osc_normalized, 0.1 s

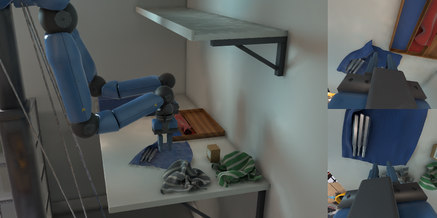R 436 -138 76, 1 -1 -100, 100 -8 1, 26. L 506 47 77, 0 0 -100, 100 -8 0, 27. Base. Camera 65 -1323 709, 28 89 -35, 95 -30 -1

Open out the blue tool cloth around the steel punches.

[-0.103, 0.045, 0.021, 0.000, 0.000, 0.000, 0.39, -0.084, 0.042, 0.020, 0.000, 0.000, 0.000, 0.38, 0.000, 0.000, 0.000]
